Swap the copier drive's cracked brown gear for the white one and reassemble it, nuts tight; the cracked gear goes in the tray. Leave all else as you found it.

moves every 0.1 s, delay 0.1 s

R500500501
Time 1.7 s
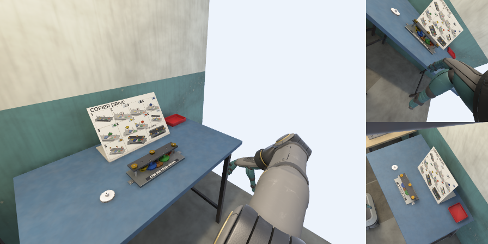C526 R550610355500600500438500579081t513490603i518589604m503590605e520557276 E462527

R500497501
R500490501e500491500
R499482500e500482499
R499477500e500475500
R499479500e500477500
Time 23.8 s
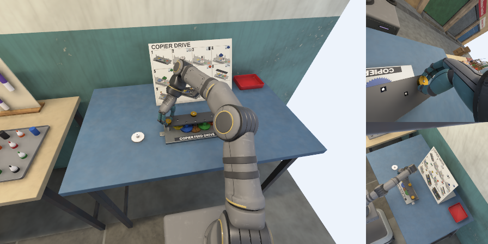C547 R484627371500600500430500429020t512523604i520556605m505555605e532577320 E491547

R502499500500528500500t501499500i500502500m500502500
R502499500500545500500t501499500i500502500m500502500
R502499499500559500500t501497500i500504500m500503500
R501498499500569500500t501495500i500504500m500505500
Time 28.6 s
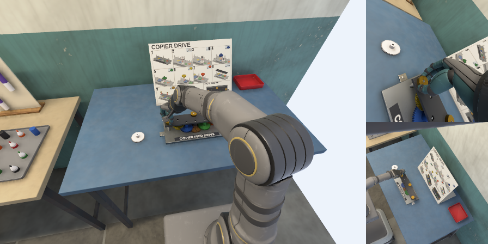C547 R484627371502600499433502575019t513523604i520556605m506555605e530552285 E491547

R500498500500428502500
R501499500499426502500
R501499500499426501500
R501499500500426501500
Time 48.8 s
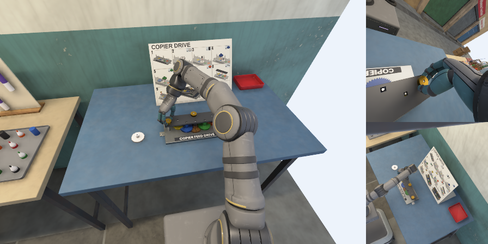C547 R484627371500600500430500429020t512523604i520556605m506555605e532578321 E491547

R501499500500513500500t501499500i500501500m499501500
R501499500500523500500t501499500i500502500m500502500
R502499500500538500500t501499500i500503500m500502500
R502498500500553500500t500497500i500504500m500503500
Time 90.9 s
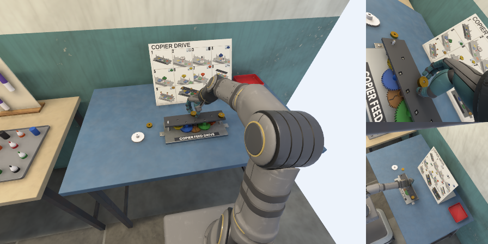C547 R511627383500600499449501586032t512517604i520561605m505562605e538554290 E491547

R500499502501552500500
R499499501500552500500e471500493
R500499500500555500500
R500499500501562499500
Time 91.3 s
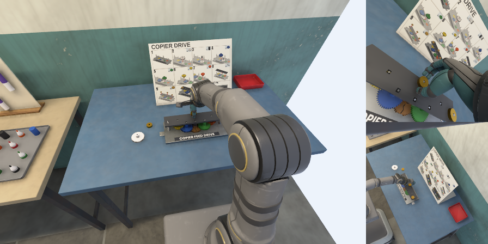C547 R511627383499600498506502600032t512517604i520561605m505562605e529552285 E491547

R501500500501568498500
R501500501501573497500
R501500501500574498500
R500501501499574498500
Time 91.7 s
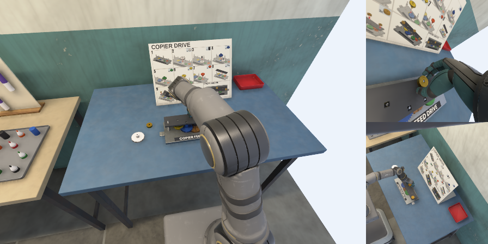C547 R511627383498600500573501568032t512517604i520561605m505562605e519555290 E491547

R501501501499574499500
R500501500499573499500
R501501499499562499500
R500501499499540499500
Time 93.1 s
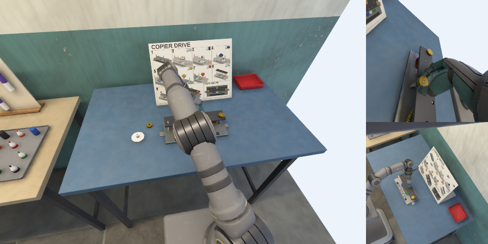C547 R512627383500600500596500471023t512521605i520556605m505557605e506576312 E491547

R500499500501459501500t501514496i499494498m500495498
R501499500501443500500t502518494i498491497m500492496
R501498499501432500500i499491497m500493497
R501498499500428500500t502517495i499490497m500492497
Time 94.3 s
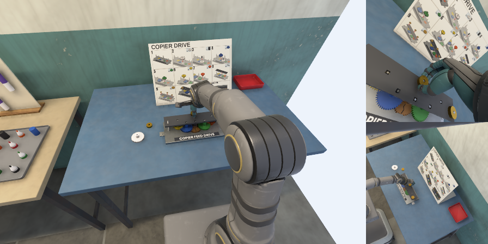C547 R512627383500600499495501600019t512523604i521556605m505555604e529552285 E491547

R500498501501438500500
R500498500501432501500
R500498499501428501500
R500499499500427502500
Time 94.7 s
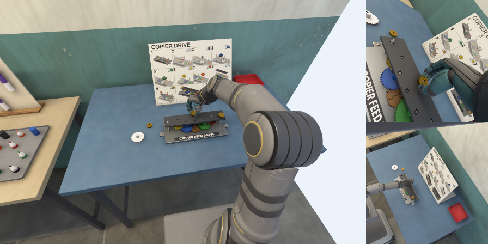C547 R512627383501600500434501575019t512523604i521556605m505555604e538554292 E491547

R501499499500426501500
R501499499500426501500
R500499499500427500500
R500499499500440500500
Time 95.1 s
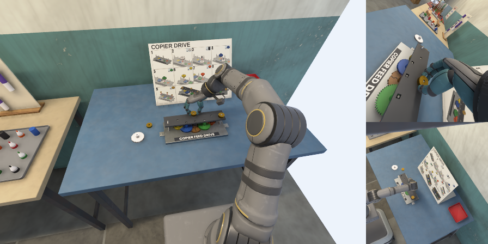C547 R511627383500600500400500502020t512523604i521556605m505555605e546566309 E491547

R501499499500462500500
hold
R501499499
hold
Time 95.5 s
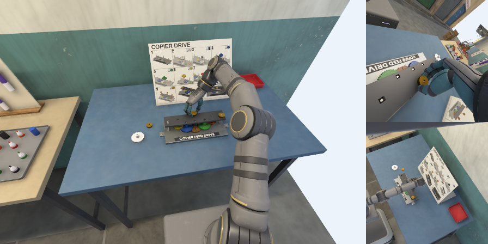C547 R511627383499600500413500451019t512523604i521556605m505555605e543579321 E491547

hold
R501499499499503499500t502509498i499495499m500496499
R501499499499508500500t500501500i500500501m500499500
R501499499499518500500t500499500i500501500m500501500
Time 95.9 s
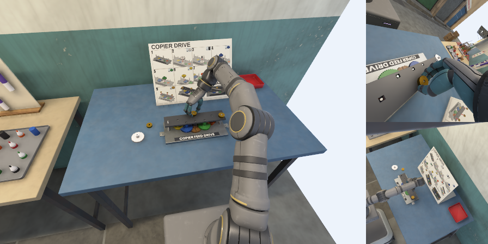C547 R511627383500600500413500450020t512523604i521556605m506555605e543580321 E491547

R501499499500529500500t500499500i500502500m500502500
R501499499500545499500t501498500i500502500m500502500
R501498499500559499500t501498500i500503500m500503500
R501498499500569500500t501497500i500503500m500503500
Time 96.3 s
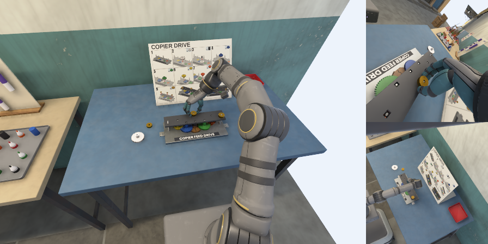C547 R511627383500600500401500483025t511520604i521558605m506557605e546572315 E491547

R500498499500573500500
R500499500500573500500m500502500
R499499501500572500500i500501500
R500499502500566500500m500501500
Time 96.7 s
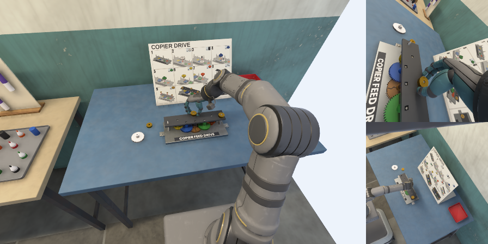C547 R511626383500600499420501560030t512518604i521560605m506560605e542557297 E491547

R500498502501560500500i499501500m500501500
R500498502501555500500e473493481
R499499502501553500500
R499499501501552500500e472500494
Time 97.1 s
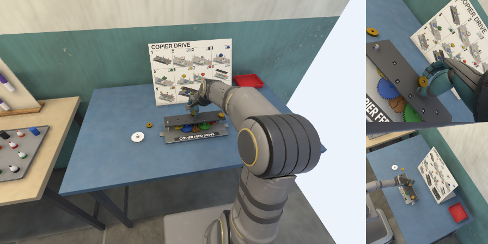C547 R511626383500600499477501597031t512517604i520561605m506561605e533552287 E491547

R501500501500555500500
R501499501500561499500
R501500501500568498500
R501499501501572497500
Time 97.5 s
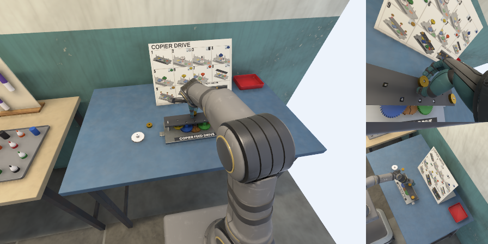C547 R511626383498600498540502592032t512517604i520561605m506562605e525553286 E491547

R501500501500574497500e455529536
R501500500500574498500
R500501500499574499500
R500501500499573499500
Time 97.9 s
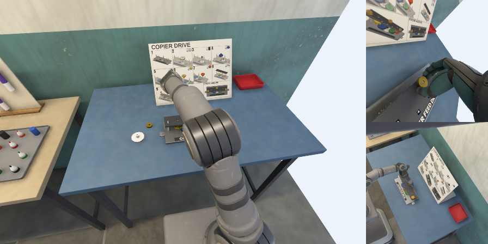C547 R512626383499600500595501532032t512517604i520561605m506562605e512560296 E491547

R500501500499562499500
R500501500499540499500
hold
R501500499
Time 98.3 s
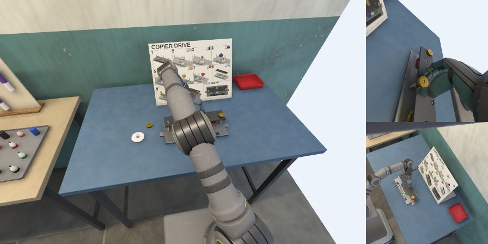C547 R512627383500600500595500468032t512517604i520561605m506562605e506576312 E491547

hold
hold
R501499500500499500500t501503500i500498500m500498500
R501499500500498500500t501505500i500495500m500495500
R501499500500495500500i500495500
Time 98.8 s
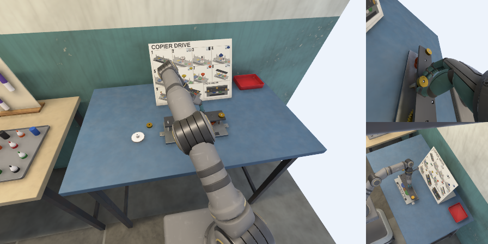C547 R512627383500600500594500467030t512519604i520561605m506561605e506578313 E491547

R501499500500490500500t500505500i500495500m500495500
R501499500500483500500t500501500i500499500m499500500
R500500500500474500500t500505498i500498499m500499499
R500499500500461501500t501512497i500495498m500496498
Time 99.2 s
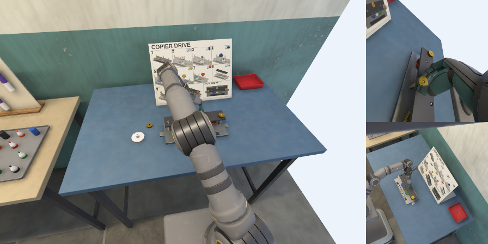C547 R512627383500600500598500479024t513521605i520557606m505557605e506575311 E491547

R500499500500447501500t501517495i499492497m500493497
R501499499501438500500t501515496i499492498
R501499499501434500500t501515496i499491498m500493498
R501499499501433500500t501516495
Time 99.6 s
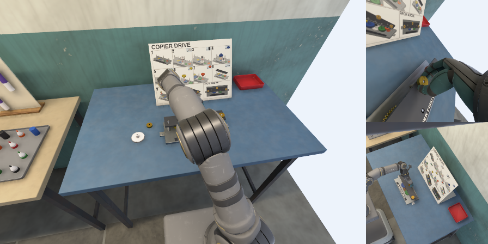C547 R512627383500600500593500536020t513523604i520556605m505555604e509564299 E491547

R501498500500433500500t501518495i499491498m500493498
R501498501500433500500i498489497m500492497
R501499502500434501500
R501499502501438501500e532493490
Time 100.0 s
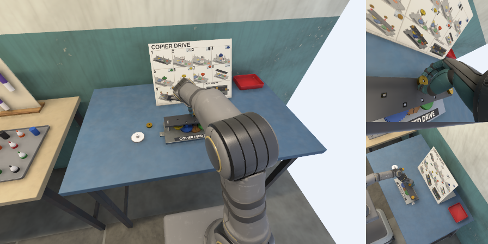C547 R512627383500600499542501591020t513524604i520556605m506555605e521554287 E491547

R501498502501443501500
R501498502501447500500e528500506
R500498502501447500500
R500498502501445500500
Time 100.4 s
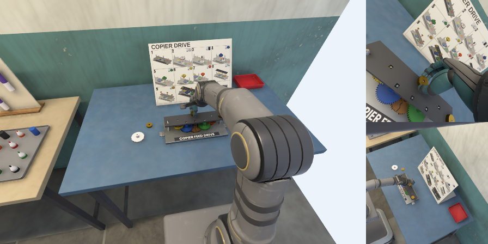C547 R512627383500600499478501598020t512523604i520556605m506555605e530552285 E491547

R500499501501441501500
R500499500500436501500e529517535
R501500500500434502500t503518494m499492497
R501500500500432502500
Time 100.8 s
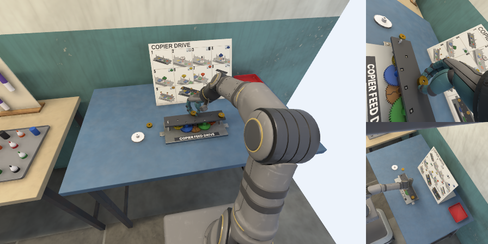C547 R511627383501600500422501563020t511523604i520556605m506555605e538555293 E491547

R501500500500433502500
R500500500500436501500
R501501500500455500500
R501501499500475500500
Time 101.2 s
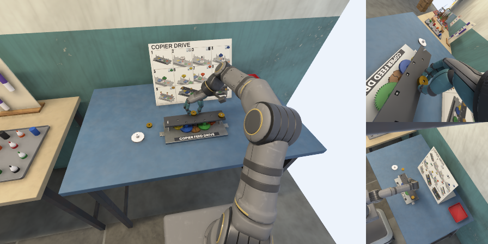C547 R511626383499600500400499493019t512523604i520556605m505555604e546566309 E491547

hold
hold
hold
R501488500500504500500
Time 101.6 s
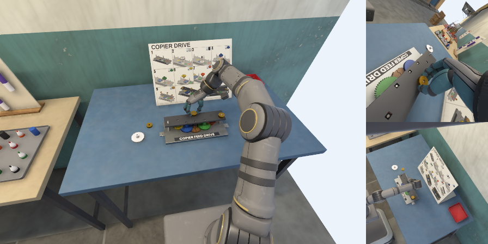C547 R512627383499600500402499479019t512524604i520556605m505555605e546571314 E491547

R505478500500509500500
R520474504500521500500
R537480508499532500500
R550490512499541500500
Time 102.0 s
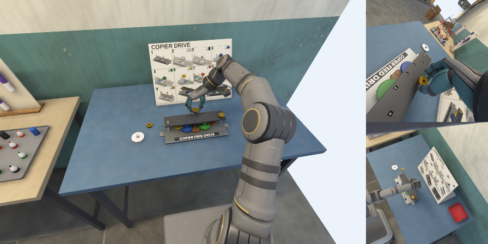C547 R515621383500600500400500492019t512524604i520556605m505555604e546569312 E491547

R553498513500544500500
R552503512500545500500
R550505511500545500500
R548505511500546500500
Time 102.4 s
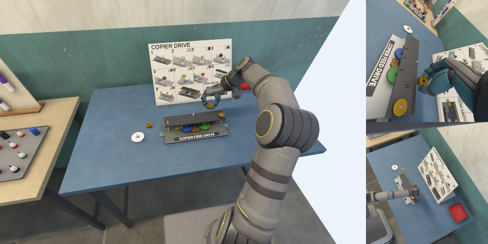C547 R531620387499600500409499540019t512524604i520556605m505555604e549563304 E491547

R546505511500546500500
R546504511500546499500t504518495
R546504511500545500500
R546505511500545500500
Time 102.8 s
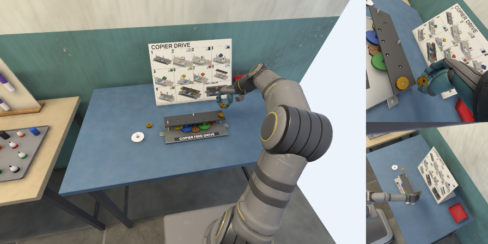C547 R547622391499600500441500581019t513523604i520556605m505555604e548559298 E491547

R545510511500545500500
R538524509500545499500
R529539507500544499500
R517547504500538499500
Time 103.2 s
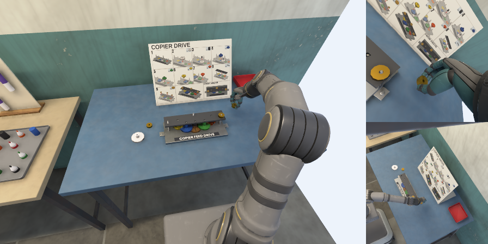C547 R561626394499600500489500599019t514523605i520556605m505554604e546558296 E491547

R508547503500530500500
R502536501500518500500
R500525501500509500500t501518494m500494498
R500513500500503499500
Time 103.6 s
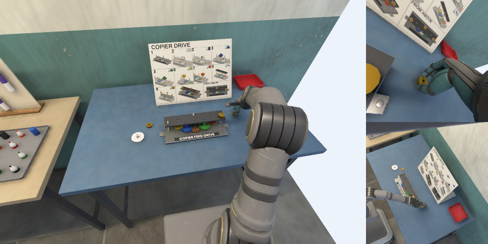C547 R564641395499600500522500598019t514523605i520556605m505554604e542559301 E491547

hold
hold
hold
hold
hold
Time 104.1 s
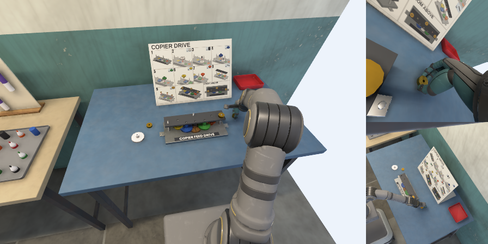C547 R564643395500600500523500597019t513524604i520556605m505555605e541560302 E491547

R499501500
hold
hold
hold
R500501500500498500500t502513496i499491498m500495498
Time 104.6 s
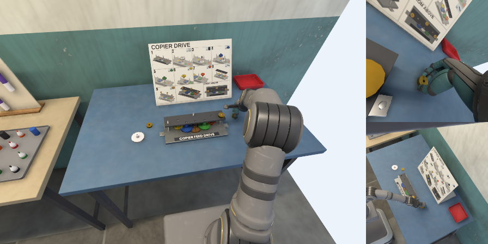C547 R564643395500600500523500597019t512524604i520556605m505555605e541560302 E491547

R500501500500497500500t501505499i499497499m500498499
R500501500500497500500t500499500i500501500m500501500
Rt500499500i500501500m500501500
R500500500500499500500t500498500i500502500m500502500
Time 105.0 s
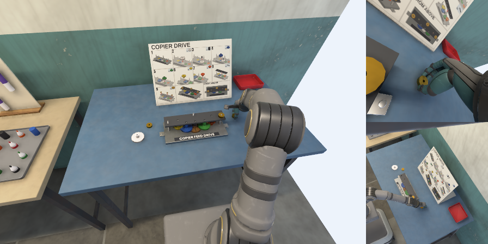C547 R564643395500600500521500598021t512523604i520557605m505556605e542560302 E491547

R500498500t500497500i500502500m500502500
R500488500t500493500i500506500m500506500
R499475499t500493500i500506500m500506500
R495457497t500495500i500503500
